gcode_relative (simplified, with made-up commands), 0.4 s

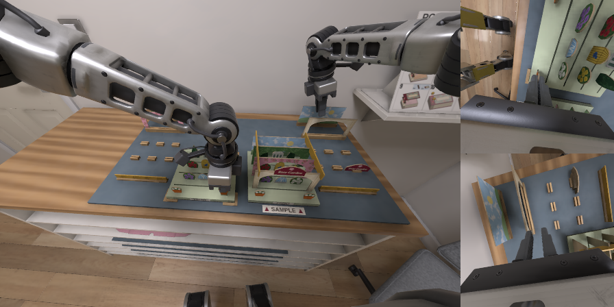R 573 -373 1016, -6 -36 -93, -99 17 0, 18. L 351 -11 929, 0 1 -100, 99 -17 -1, 2. Base. Head -6 46. Camera 120 -8 1300, 69 -7 -72, -10 -100 0

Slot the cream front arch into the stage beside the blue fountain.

T1 G91 G1 X14.5 Y-68.8 Z-12.5 A-3.1 B0.8 C-0.2 S18.1
T2 G91 G1 X-0.7 Y-0.2 Z-0.7 A0.0 B0.0 C0.0 S0.0
